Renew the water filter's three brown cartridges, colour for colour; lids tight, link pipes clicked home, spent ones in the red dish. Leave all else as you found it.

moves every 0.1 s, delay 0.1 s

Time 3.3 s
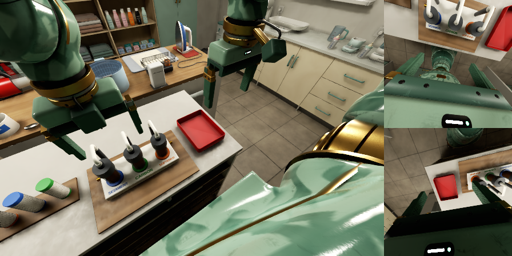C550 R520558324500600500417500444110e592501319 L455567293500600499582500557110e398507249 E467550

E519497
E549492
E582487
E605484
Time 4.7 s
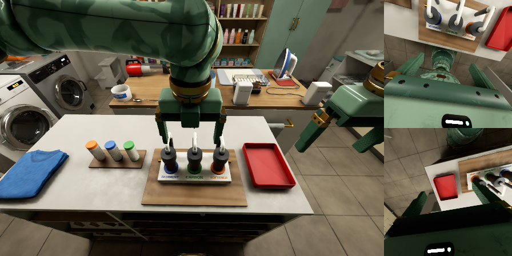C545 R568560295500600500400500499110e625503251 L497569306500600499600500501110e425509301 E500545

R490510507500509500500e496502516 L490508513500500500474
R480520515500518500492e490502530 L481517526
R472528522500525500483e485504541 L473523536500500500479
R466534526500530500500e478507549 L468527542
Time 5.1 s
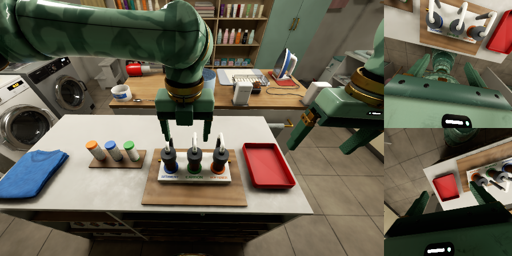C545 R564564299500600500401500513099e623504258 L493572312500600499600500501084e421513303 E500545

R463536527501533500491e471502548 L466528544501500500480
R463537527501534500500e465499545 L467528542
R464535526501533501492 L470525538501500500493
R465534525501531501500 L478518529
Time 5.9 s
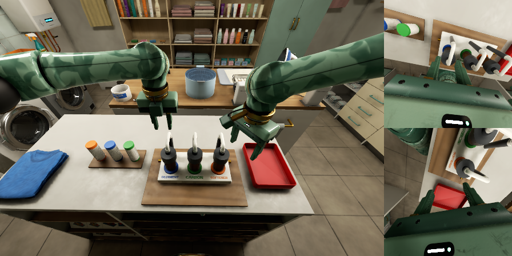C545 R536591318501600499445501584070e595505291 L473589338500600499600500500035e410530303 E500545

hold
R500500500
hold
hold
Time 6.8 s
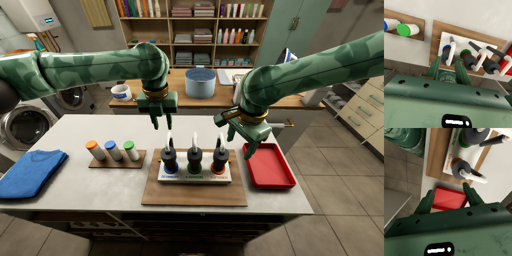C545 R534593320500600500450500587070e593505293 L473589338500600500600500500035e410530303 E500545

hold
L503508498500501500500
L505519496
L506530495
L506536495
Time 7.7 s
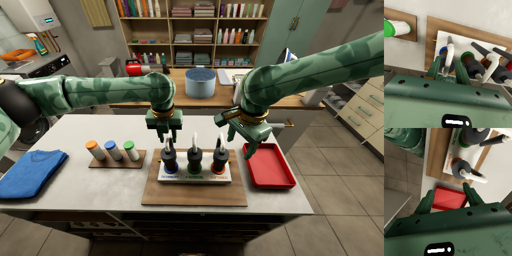C545 R534593320500600500450500587070e593505292 L476606336500600500600500499035e412540304 E500545

hold
hold
hold
L500498499
L500491499
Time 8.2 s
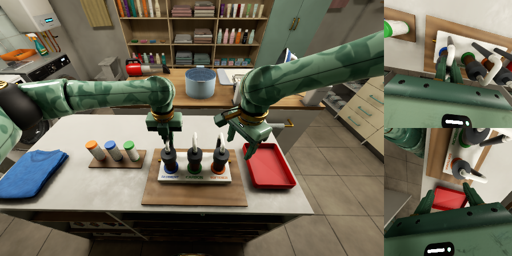C545 R534593320500600500450500587070e593505292 L476607336501600499600499499011e412541304 E500545

L500482499
L500467499
R498499499 L498458498
R491500501500499500500 L488463495
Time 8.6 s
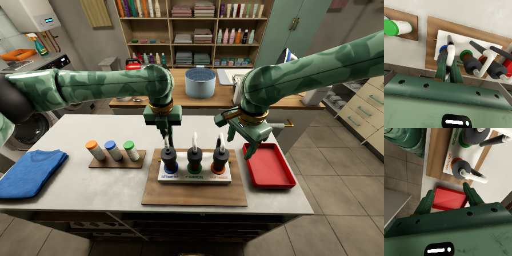C545 R534593320500600500450500587070e593505293 L476598336501600500600499499011e411537304 E500545

R481501503 L476476489
R464502505500497500500 L459490481
R450503507500496500500 L446500476
R441504508500496500500 L439506472
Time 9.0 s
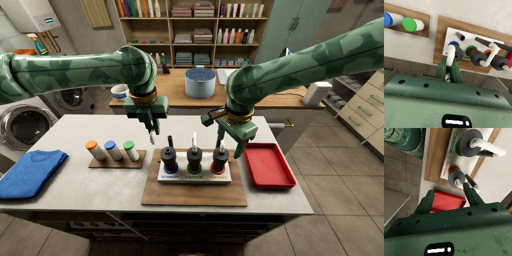C545 R523594321500600500448500585070e586506296 L463589330501600500600499499011e401530299 E500545

R439504509500496500500 L440508473
R438504509501495500500 L443514475
R438504509501495501500 L447522478
R440505509501495501500 L452532483
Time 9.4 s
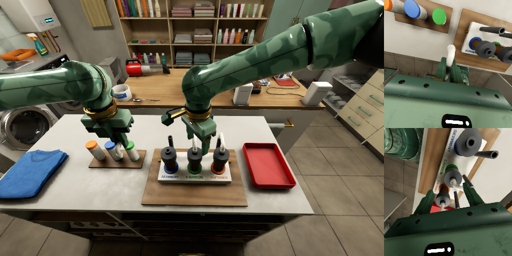C545 R498596325501600499442501582070e563509303 L440594320502600500600498499011e380533283 E500545

R444504509501496501500 L457540488500500501500
R457503506501497501500 L462547492
R472502504 L467549494500500501500
R488500502501499500500 L476539496
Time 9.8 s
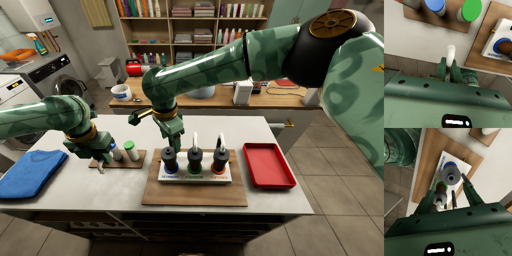C545 R478597327501600499438501579070e543517304 L423612315501600499600499499011e370542269 E500545

R496500501 L484526497
L492512498
R501500500500500501500
hold
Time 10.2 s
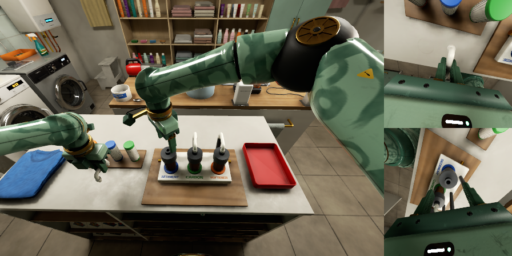C545 R475598328501600500438500578070e539518303 L417621314501600500600499499011e368546264 E500545

hold
hold
hold
R500504500500513500500 L500506500
R499510499500528500500 L501515500
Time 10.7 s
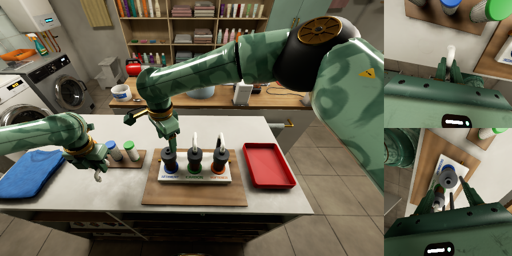C545 R476598328500600500438500578070e540518304 L417621314501600500600499499011e368546264 E500545

R498516499500540500500 L501530500
R498521498500543500500e477491490 L500540500
R499528500501534500500e471490486 L500542499
R499533501501521500500e472501489 L500536499
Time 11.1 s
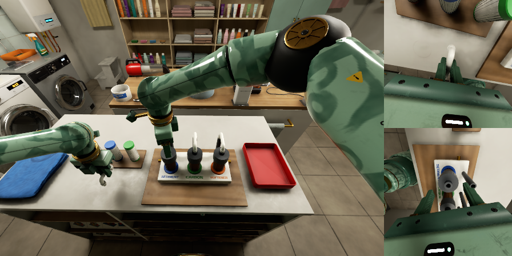C545 R475604327500600499483501599070e534517301 L417632314501600499600499499011e370550266 E500545

R500531500501510501500e484511497 L500525500
R501524499e493512501 L501514500
R501512500 L501505500
R500504499500499500460 L500501499500500500523
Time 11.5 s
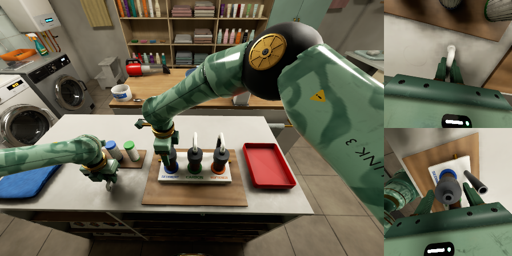C545 R475617328500600500504500600070e527520299 L417644314501600500600499499011e372555269 E500545

R500500499500499500460
R500499499500500500460 L500500499
R500499499500500500490
R500499499500497500490 L501498499
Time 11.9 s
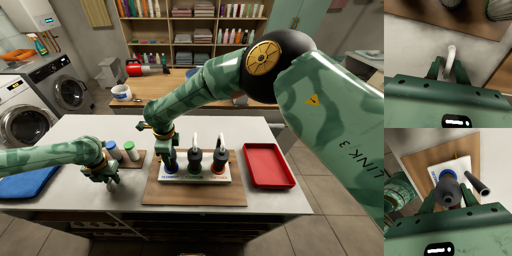C545 R475618328500600500503500600057e526521299 L417645314501600499600499499034e372556269 E500545

R500499499500483500490e512508507 L500490499
R500500498500467500500e523521515 L500479500
R500500498500452500500e529533518 L500462500
R500500499499443500500 L500447500500500500503
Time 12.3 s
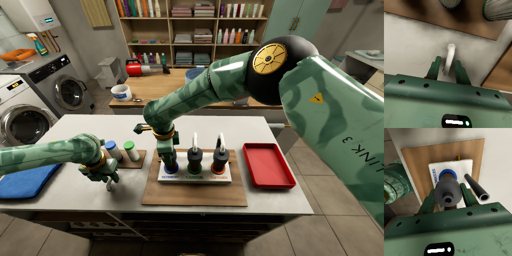C545 R475618328500600500480500598057e531524302 L417640314501600500600499499034e371554267 E500545

R500500499499440500500 L499441504
R500500498499439500500 L498447510500500500509
R501500498499438500500 L495460526
R501500498499439499500 L492474540499500500512
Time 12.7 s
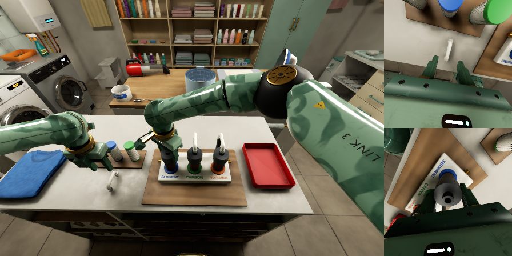C545 R475618328500600501413499550057e538535306 L417619316501600500600499499046e368546265 E500545

R501501498499439499500 L490485551
R501501498499439499500 L490492553499500501504
R501501498499438499500 L492496544500500501500
R501501498499438498500 L495497529
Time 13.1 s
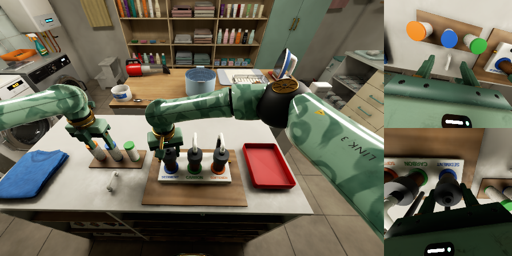C545 R475618328499600501406499465057e542542307 L412612335501600499600499499062e375544276 E500545

R501501498499439498500e502512499 L497498513
R501501498500439499500
R501501498500438499500
R501501498500438499500 L500499500
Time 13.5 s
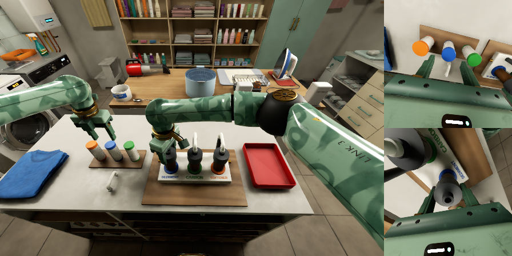C545 R475617328499600500468500405057e543547307 L411611343501600499600499499062e378544280 E500545

R501501498500438499500
R502501498500439499500
R502501498500439499500
R501501498500439499500
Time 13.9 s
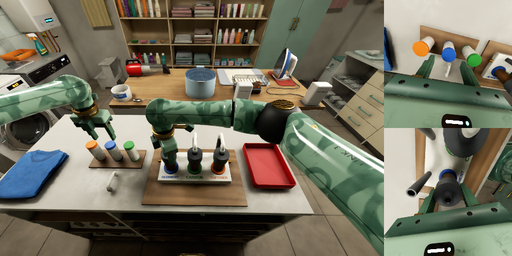C545 R475617328499600500554500416057e544553307 L411611343500600499600500499062e378544280 E500545

R501502498500439499500
R501502498500439499500
R501502498500439499500
R501502498499439499500
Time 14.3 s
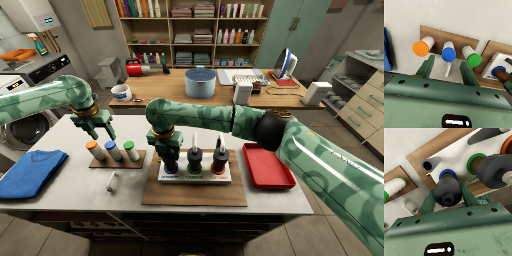C545 R475617328499600500599501489057e544558306 L411611343500600499600500499062e378544280 E500545

R501502498499438499500
R501502498499438499500
R501502498500439499500
R501502498500440499500
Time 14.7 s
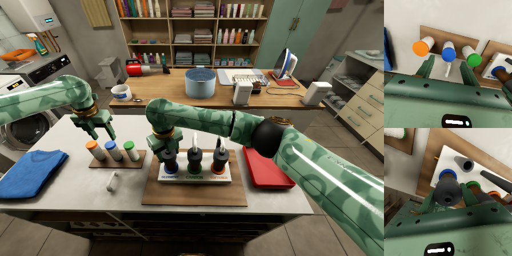C545 R475617328499600500572500570057e544562304 L411611343500600499600500499062e378544280 E500545

R501502498499447499500
R501502498499457499500
R501502498500474499500
hold
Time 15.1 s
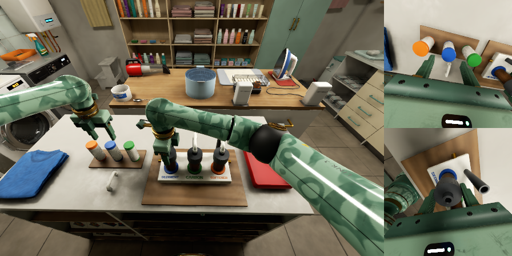C545 R475617328499600500504500600057e543566303 L411611343500600499600500499062e378544280 E500545

hold
hold
R501502498500500500511
hold
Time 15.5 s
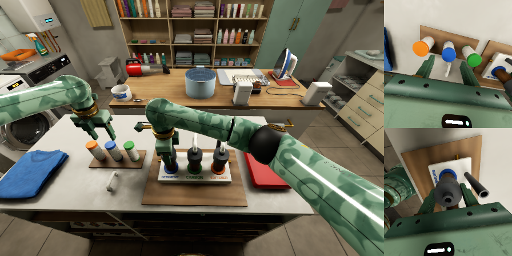C545 R475617328499600500495500600057e543566303 L411611343500600499600500499062e378544280 E500545

hold
hold
R500500499500509499500
R500500499500525499500e500492503
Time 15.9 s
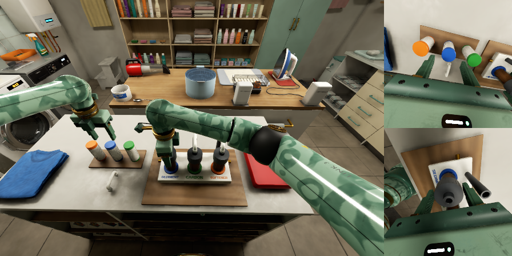C545 R475617328499600500496500600068e544567303 L411611344500600499600500499062e378544280 E500545

R500499500500541500500
R501499500500552500500
R500499500501557500500
R500499500501560500500
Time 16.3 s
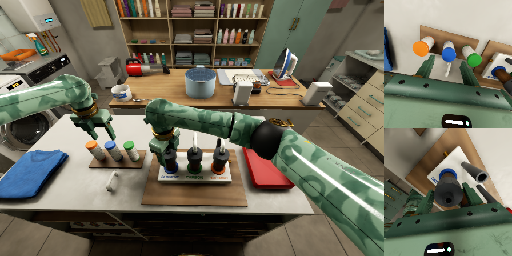C545 R475617328500600500555500584068e544563304 L411610343500600499600500499062e378544280 E500545

R500499500501561500500
R500500499500560500500
R500499499500560500500
R500499499500560500500
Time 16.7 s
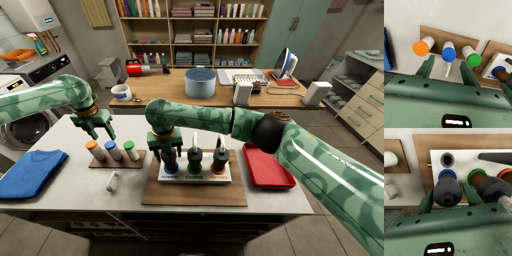C545 R475617328500600500599500512068e544559305 L411610343500600499600500499062e378544280 E500545

R501499500501560500500
R501500500501560500500
R500499500501560500500
R500499500500560500500
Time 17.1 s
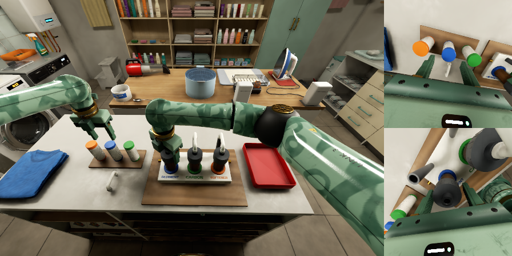C545 R475617328500600500572500431068e544555306 L411611343500600499600500499062e378544280 E500545

R500499499500560500500e497485502
R500499499500560500500
R500499500501560500500
R500499500501561501500
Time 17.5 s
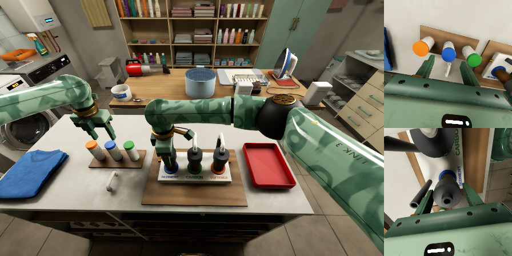C545 R475617328500600500494500400068e543549307 L411611343500600499600500499062e378544280 E500545

R500499499500560501500
R501499499500560500500
R500499500500560500500e495484499
R500499500500560500500
